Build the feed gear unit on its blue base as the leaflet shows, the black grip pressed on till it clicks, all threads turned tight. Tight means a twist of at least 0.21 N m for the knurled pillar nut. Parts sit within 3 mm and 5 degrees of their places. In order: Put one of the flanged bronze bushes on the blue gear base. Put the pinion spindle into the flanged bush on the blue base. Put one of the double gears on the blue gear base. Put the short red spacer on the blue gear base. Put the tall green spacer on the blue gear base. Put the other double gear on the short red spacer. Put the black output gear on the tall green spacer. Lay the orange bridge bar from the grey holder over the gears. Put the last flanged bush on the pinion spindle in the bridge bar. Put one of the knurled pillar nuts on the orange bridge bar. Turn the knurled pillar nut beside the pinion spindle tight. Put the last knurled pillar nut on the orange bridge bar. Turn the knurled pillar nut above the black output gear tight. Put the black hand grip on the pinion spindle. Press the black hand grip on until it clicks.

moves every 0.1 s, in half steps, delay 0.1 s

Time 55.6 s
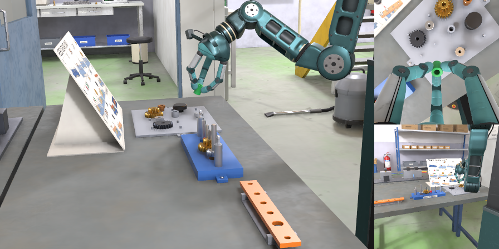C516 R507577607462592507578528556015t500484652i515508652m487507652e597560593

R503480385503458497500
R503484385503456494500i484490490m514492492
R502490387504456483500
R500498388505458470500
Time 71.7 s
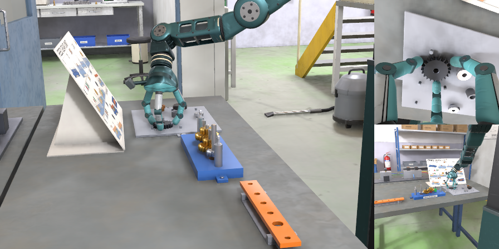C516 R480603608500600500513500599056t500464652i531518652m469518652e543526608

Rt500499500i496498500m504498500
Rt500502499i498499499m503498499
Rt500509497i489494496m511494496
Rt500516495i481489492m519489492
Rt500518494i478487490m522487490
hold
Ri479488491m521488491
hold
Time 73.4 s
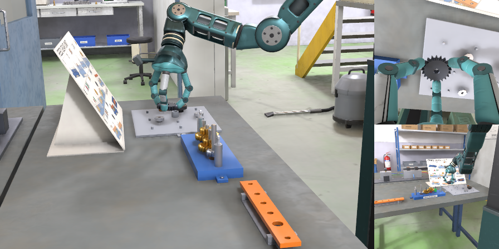C516 R486585597486599500523503597049t500467652i528516652m472516652e561545600

R544456432494516532500
R551456417489520532500
R558460406487522515500
R559470402488520490500
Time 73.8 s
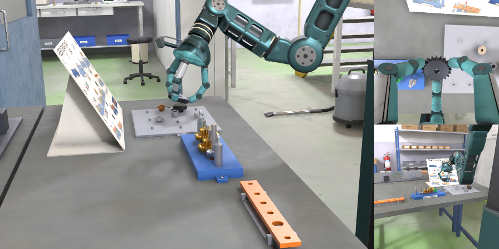C516 R496576580467594498535515592049t500467652i528516652m471516652e580555592

R549482409491518470500
R539498421497516459500
R528510442503512459500
R518518464504508469500
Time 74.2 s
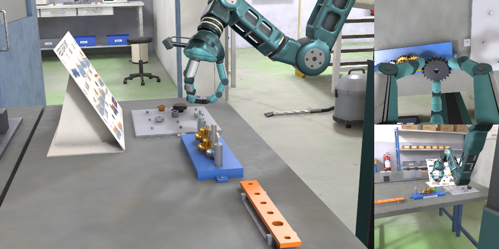C516 R506576563492600499549505587049t500467652i528516652m471516652e575554585

R511516482504504483500
hold
hold
hold
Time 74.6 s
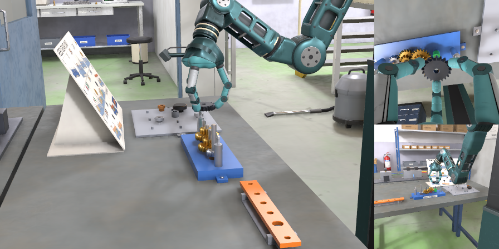C516 R508578560500600500551500586049t500467652i528516652m472516652e574553584

R500502500
R499518499499502499500
R499532499499504499500
R500534500500504500500
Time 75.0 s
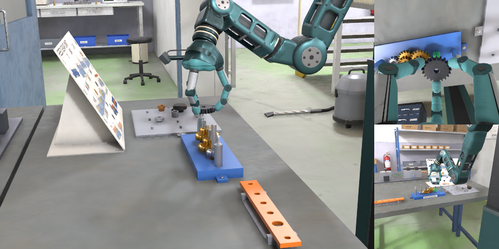C516 R508582560501600500552500585049t500467652i528516652m472516652e575554584

R501530501
R501524501
R500520500
R500520500
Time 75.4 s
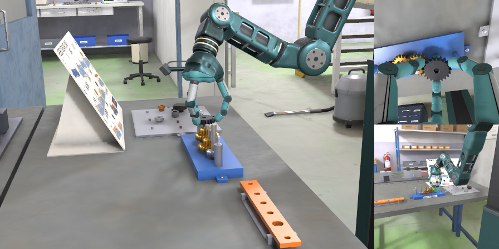C516 R508587560500600500553500585049t500467652i528516652m471516652e577555584

R500518500
R500510500
R500502500
hold
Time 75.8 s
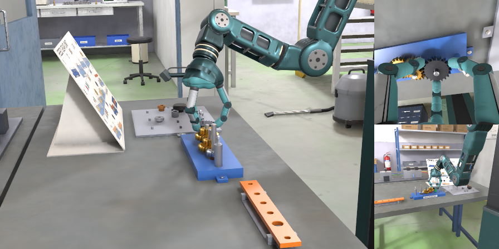C516 R508590560500600500553500585050t500467652i529516652m471517652e578555584

hold
Rt500508498i489494497m511494497
R500498500t500501500i499500500m501500500
Rt500499500i501500500m499500500
R500494500t500499500i501501500m499501500
R502480496t500498500i501501500m499501500
R503464486499498501500t500498500i502501500m498501500
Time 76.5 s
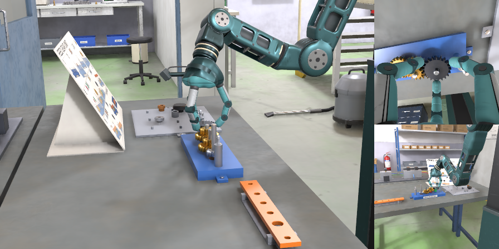C516 R508588560500600500553500585054t500465652i530518652m469518652e578555584

R510452461497496506500t500497500i503502500m497502500
R517446433495492513500t500497500i503502500m497502500
R525452409489490524500
R531466398483490532500t500498500i502501500
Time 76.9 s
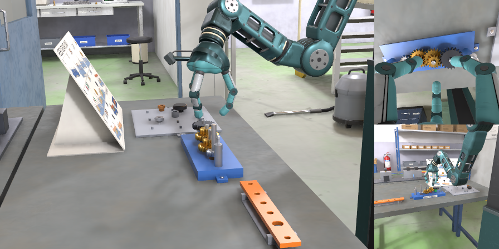C516 R511577546490599495548509587061t500461652i534519652m466519652e580555580

R533478394477490534500
R531486392475488532500
R528492392478490520500m499500500
R526496389484490509500
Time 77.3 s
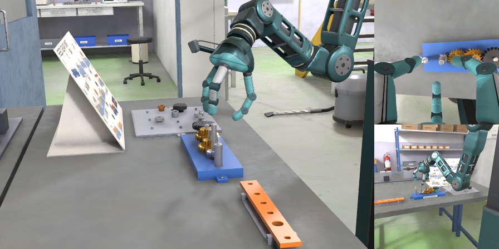C516 R517573522470593478536533587063t500460652i535520652m466520652e591558578

R524500388487490501500
R524504388490492498500
R526506389492494497500
R529508389495496494500
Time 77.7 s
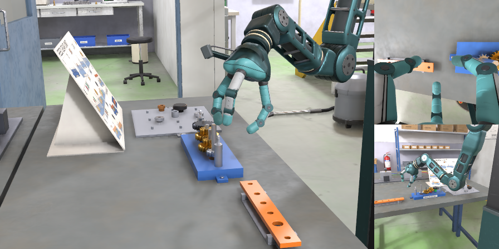C516 R523574497472591470531539587064t500460652i535520652m465520652e589556570

R529512389502496487500
R524516391508496482500
R521522396516498479500
R518526407522500480500
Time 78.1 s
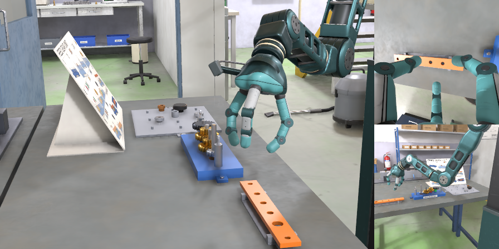C516 R529578473484596476533529590064t500460652i535520652m465520652e582548553

R514526435520500484500
R508522465516500488500
R503514489
R500504500501500499500
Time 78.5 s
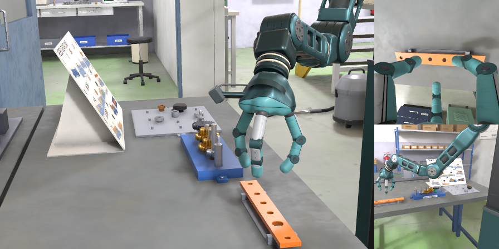C516 R531583463493599487536514592064t500460652i535520652m465520652e578539541

hold
hold
hold
R500510500e500510500
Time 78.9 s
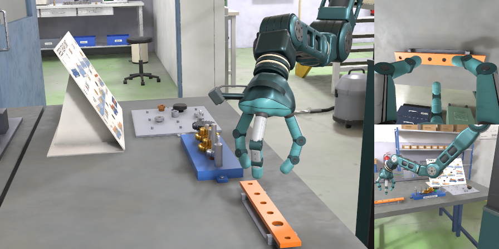C516 R531583464493599487536514592064t500460652i535520652m465520652e578539541

R500522500e500522500
R499526501e500528500
R499518501e500522500
hold
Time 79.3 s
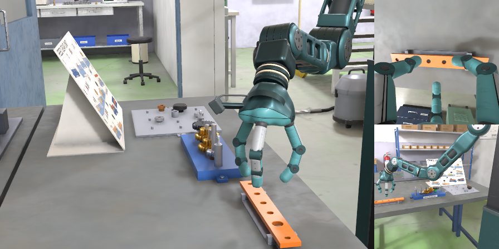C516 R531588464493599487536514592064t500460652i535520652m465520652e578544542

hold
R500500500
hold
hold
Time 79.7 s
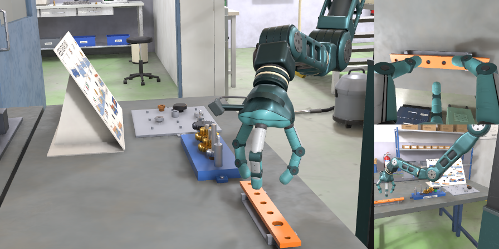C516 R531588464493599487536514592064t500460652i535520652m465520652e578544542

R496522493510502493500
R495544486519502488500
R496550487517500489500
R496548493512500495500
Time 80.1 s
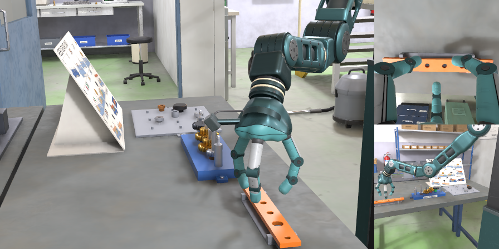C516 R530595462499600498537502593064t500460652i535520652m465520652e574537535

R499540499
R501530501500500500500
R501516501
R500504500
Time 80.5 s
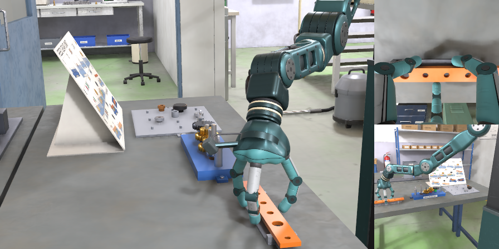C516 R530602462500600500537500593064t500460652i535520652m465520652e572534533

hold
hold
Rt500504500i496498500m504498500
hold
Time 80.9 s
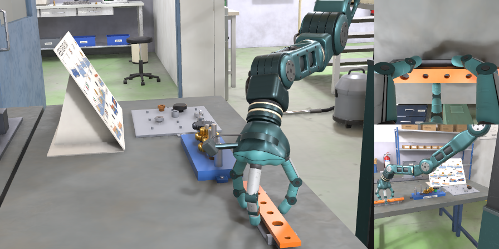C516 R530602462500600500537500593062t500461652i534520652m466520652e573534533

Rt500504500i496498500m504498500
Rt500504500i496498500m504498500
Rt500504500i496498500m504498500
Rt500504500i496498500m504498500
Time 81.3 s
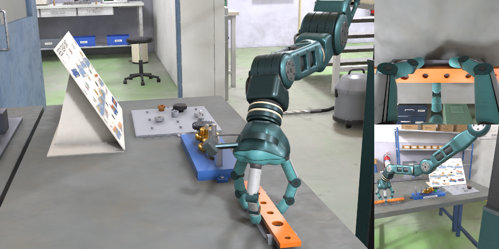C516 R530602462500600500537500593051t500466652i529517652m470517652e573534533

Rt500504500i496498500m499500500
Rt500504500i496498500
Rt500499500i496498500
Ri496497500
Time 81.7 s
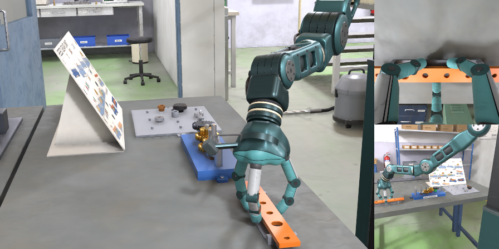C516 R530602462500600500537500593046t500470652i525515653m470517653e573534533

Ri496497500
Ri495497500
Rt500504499i496497498m505497498
Rt500508498i491495496m511494497
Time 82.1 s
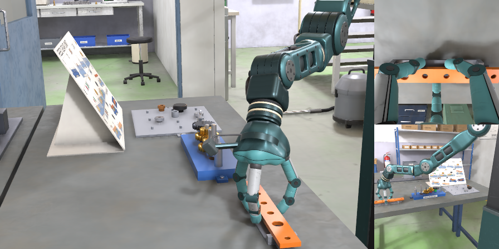C516 R530602462500600500537500593045t500468652i522513653m469518652e573534533

Rt500511497i487493494m515491495
Ri488493494
hold
hold
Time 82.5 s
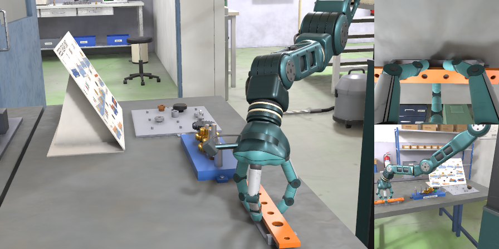C516 R530602462500600500537500593038t500475650i520511651m471517652e573534533

hold
hold
R500480503
R498460504
R497434514
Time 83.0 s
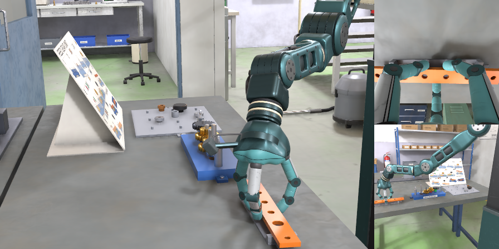C516 R530599462500600500537500593037t500476650i519511651m470517652e573535534

R492414529499498501500
R487410550493496504500
R483418570488496508500
R478432588485496514500
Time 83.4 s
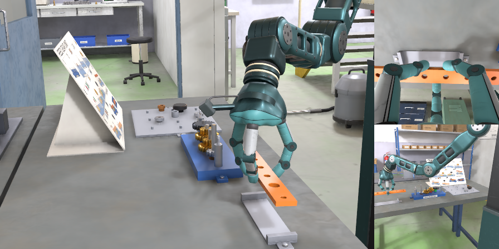C516 R528582470497600495535505593037t500476650i519511651m470517652e574543542

R476448598484496515500
R475462605488496514500
R470474609494496511500
R469486611500498506500
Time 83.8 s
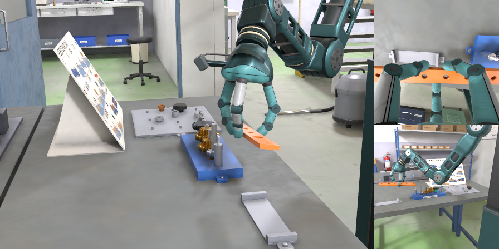C516 R522571491486598485531519593037t500476650i519511651m470517652e576553558

R470494612504500504500
R470500612507500502500
R469504611507502499500
R467510609510504493500
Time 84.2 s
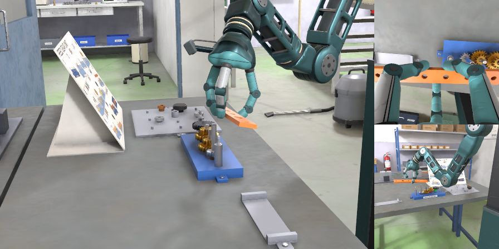C516 R516570516484598487531518594037t500476650i519511651m470517652e575556569

R469516608513504488500
R471518595513502482500
R476520577512502481500
R482520554511504485500
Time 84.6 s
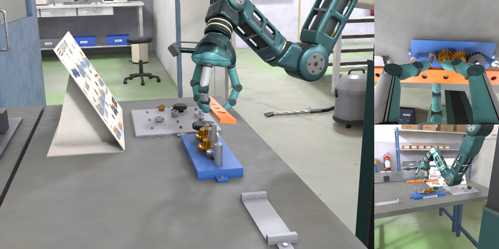C516 R509574538494600495534507594037t500476650i519511651m470517652e570555576

R489518535508502488500
R496510517
hold
hold
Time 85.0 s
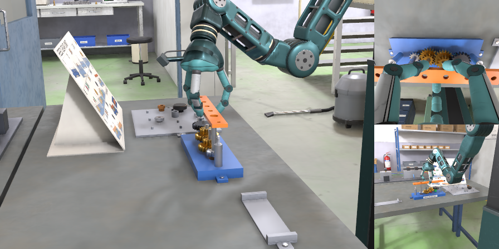C516 R508577545501600499535500594037t500476650i519511651m470517652e567554577

hold
hold
R499518499500500497500
R499536499499500496500
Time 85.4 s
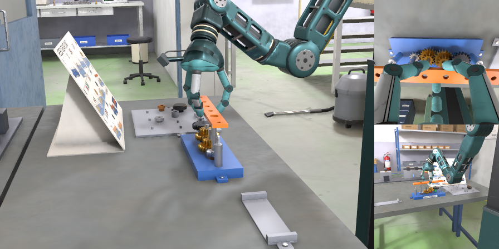C516 R507579545502600500535500594037t500476650i519511651m470517652e568554577

R500538500
R500530500
R500526500
R500524500
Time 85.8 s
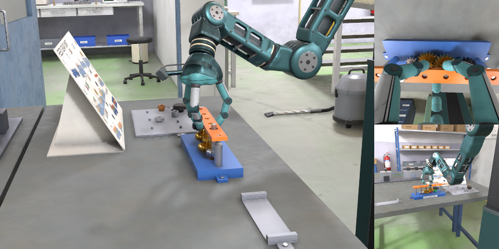C516 R507586545503600499535500594037t500476650i519511651m470517652e570555578

R500514500
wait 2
Ri491495496
Rt500499500i496498498m510494497
R500498500t500492502i506503501m503498499
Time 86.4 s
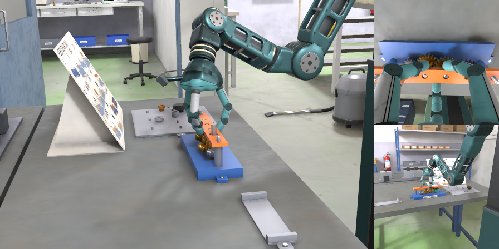C516 R507588545503600499535500594037t500475650i519511651m470517652e571556578

R500494500t500488502i512507502m498501500
R500478503t500489502i513507501m497501500
R498462510500504500500i510506501
R492446532498512504500i504502500
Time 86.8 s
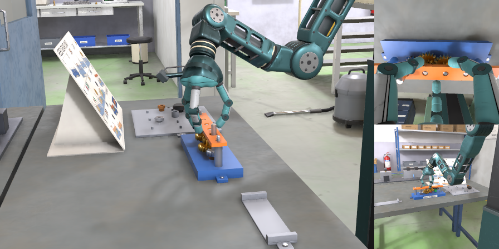C516 R507584545503600499536500593057t500463653i532518652m468518652e569555578

R486436559498520510500
R482446584495528521500
R480464603490534534500
R479480610491538541500
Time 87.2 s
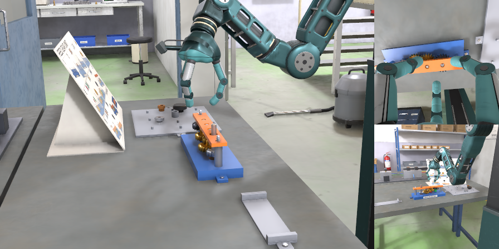C516 R503573562486599495553512584058t500463653i533519652m468519652e573557585

R477490611494540541500
R474500611497538532500
R473506612498538521500
R471512611497536511500
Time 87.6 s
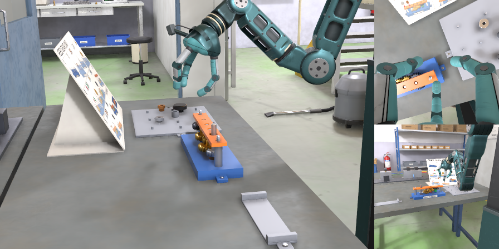C516 R497571587462592499570530565058t500463653i533519652m468519652e584562592

R471514611498536504500
R471516611500534503500
R473520609498534504500
R472522608498532504500
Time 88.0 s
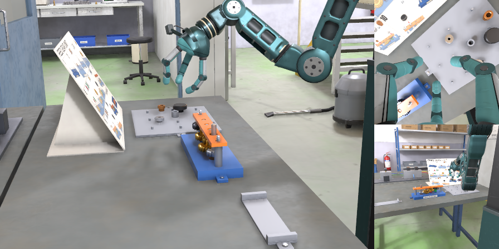C516 R490576615460591508585534541058t500463653i533519652m468519652e583561597

R472524608499532501500
R472526608497530497500
R472530605496528493500
R472530599495526488500
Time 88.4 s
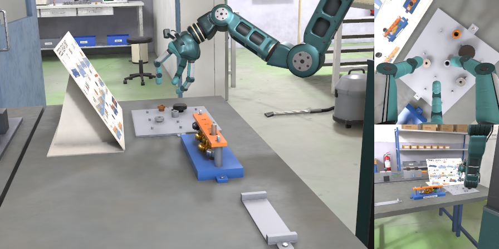C516 R484581636464592514592532522058t500463653i533519652m468519652e577558605

R475530588493522487500
R483526564493516490500
R491520538495510491500
R496510517
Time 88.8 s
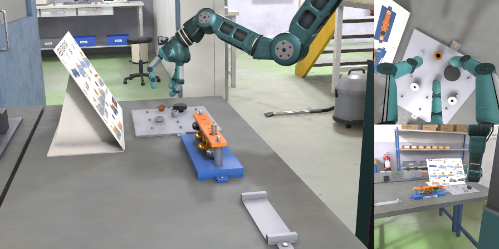C516 R481587651475596512597524508058t500463653i533519652m468519652e568551613

hold
R500500497
hold
hold
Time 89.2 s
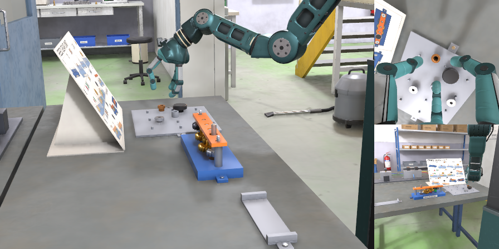C516 R481588651474596513597525509058t500463653i533519652m468519652e568551613

hold
R496504501497500494500t500506500i495497500m505497500
R491510502495500488500t500512500i490494500m510494500
R486516505491500481500t500511500i490494500m510494500
R484520506487500477500t500504499i496497499m504497499
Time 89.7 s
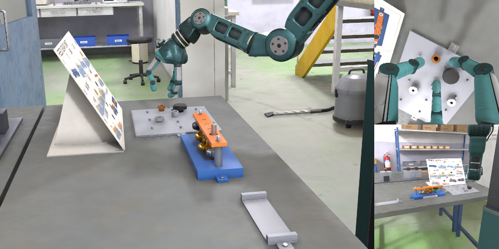C516 R480589651480598510598519508043t500471653i526515653m474515653e563547615

R484524506488500475500t500502500i499499500m501499500
R486528505490500477500t500502499i498499499m502499499
R490524504492500486500t500507498i493496498m507496498
R496520501496500493500t500501500i499500500m501500500
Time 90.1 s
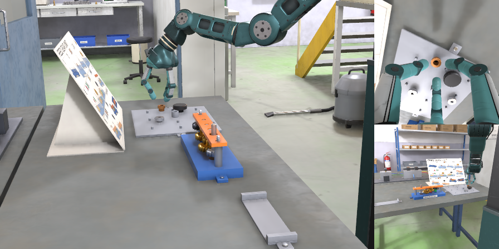C516 R477595653498600501600502507034t500475652i523513652m478513652e553536621

R501518499t500503499i496498499m504498499
R500514500t500497501i502501501m498501501
R500516500500500500500
R500514500
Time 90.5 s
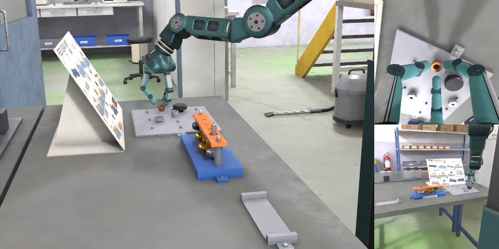C516 R477599653500600500600500507031t500476652i521512652m480512652e551534622

R500512500
R500510500
R500506500
hold
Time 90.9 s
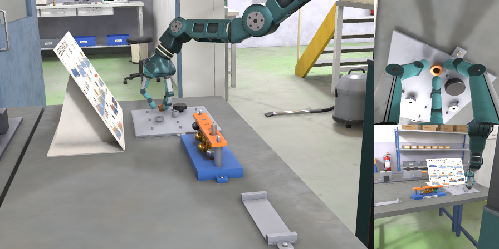C516 R477601653500600500600500507033t500475652i521512652m479512652e551534622

hold
Rt500502500i499499500m501499500
Rt500504500i497498500m503498500
Rt500504500
Rt500504500i497498500m503498500
Rt500504500i497498500m503498500
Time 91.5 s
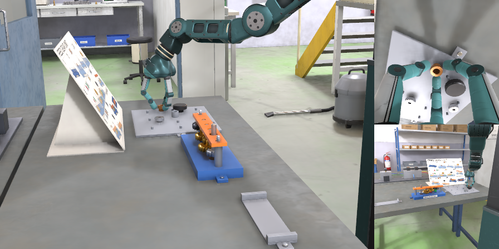C516 R477601653500600500600500507025t500480652i518511652m482511652e551534622

Rt500504500i497498500m503498500
Rt500504500i497498500m504498500
Rt500501500i499500500m501500500
Rt500505498i494496497m506496497
